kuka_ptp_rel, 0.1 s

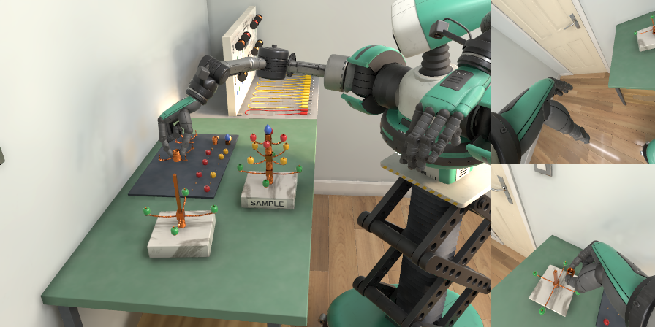R joints 109 56 -85 91 -110 65 -102, 664 -246 1056, 23 40 -89, 87 -50 0, 5, tips 15 32 124, 16 59 125, 7 45 63, -10 42 56, -22 42 51. L joints 104 69 -41 121 89 -111 47, 401 269 1187, 0 0 -100, -100 0 0, 96, tips 15 12 123, 21 -106 124, 4 -106 125, -13 -107 122, -28 -104 102. Torso joints 204. Base. Camera 995 698 1537, -43 -77 -47, -86 51 -6

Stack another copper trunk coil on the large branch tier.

R: PTP_REL {A1 -0.41, A2 -0.45, A3 -0.13, A4 -0.20, A5 -0.50, A6 -0.78, A7 0.05}
R: GRIP(0.0)
